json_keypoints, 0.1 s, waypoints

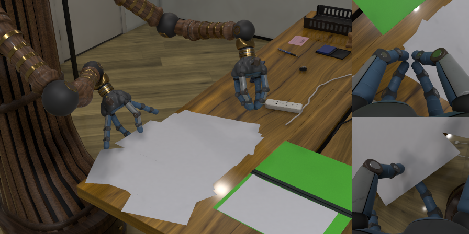R 447 73 3, 68 -1 -73, -73 0 -68, 41, tips 0 -30 179, 146 0 157, 0 30 179, -146 0 157. L 814 331 111, 41 -41 -81, -9 -91 41, 15, tips 0 17 179, 17 0 179, -1 -17 179, -18 0 179. Base. Camera 1471 -1064 998, -50 69 -52, 82 58 -2
{"right": {"points": [365.2, 73.7, 90.7, 469.2, 72.8, 23.7, 424.9, 73.0, -17.7], "thumb": [0.0, -30.3, 178.8], "index": [146.4, 0.0, 157.0], "middle": [0.2, 30.0, 179.2], "ring": [-146.1, -0.1, 157.4]}, "left": {"points": [764.6, 380.5, 209.0, 812.2, 314.9, 118.7, 815.4, 346.7, 104.1], "thumb": [0.0, 17.4, 179.0], "index": [17.3, -0.2, 178.7], "middle": [-0.6, -17.3, 179.3], "ring": [-18.0, -0.3, 179.3]}, "base": [0.0, 0.0, 0.000]}

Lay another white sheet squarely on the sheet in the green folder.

{"right": {"points": [388.3, 74.3, 102.3, 486.1, 74.9, 28.8, 450.4, 74.7, -3.2], "thumb": [0.0, -23.8, 178.8], "index": [147.2, 0.0, 156.5], "middle": [0.2, 22.5, 178.8], "ring": [-147.0, 0.0, 156.8]}, "left": {"points": [763.5, 379.9, 208.0, 812.1, 314.3, 118.3, 815.4, 346.0, 103.8], "thumb": [0.0, 17.2, 178.9], "index": [17.5, -0.5, 178.6], "middle": [-0.4, -17.2, 179.3], "ring": [-18.6, -1.1, 179.4]}, "base": [0.1, 0.1, 0.000]}
